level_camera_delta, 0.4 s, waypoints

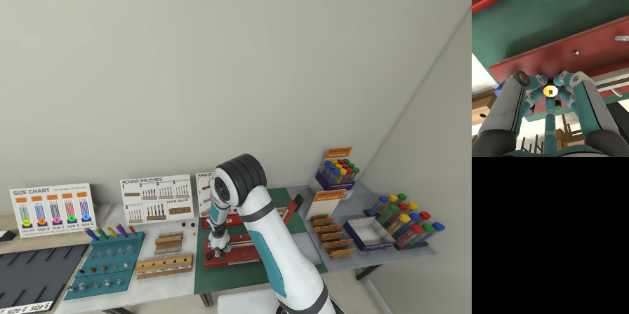R -79 887 388, 2 100 0, 41 -1 -91, 30, tips 0 -23 147, 21 -7 147, 13 18 146, -14 18 146, -21 -7 146. Base. Camera 956, 0 60 80, 100 0 0

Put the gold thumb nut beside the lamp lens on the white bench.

R500500500500500500477t500509500i493503500m496495500r504495500l506502500 B500500500
